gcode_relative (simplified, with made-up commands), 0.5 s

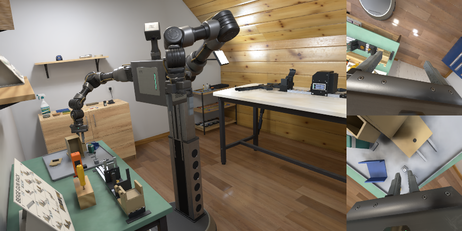R 423 -549 915, 9 11 -99, 77 -64 0, 19. L 353 513 1282, 0 0 -100, 0 100 0, 110. Base. Camera 990 1221 1527, -62 -74 -27, -74 66 -9

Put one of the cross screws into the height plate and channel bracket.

T1 G91 G1 X2.9 Y1.4 Z-27.8
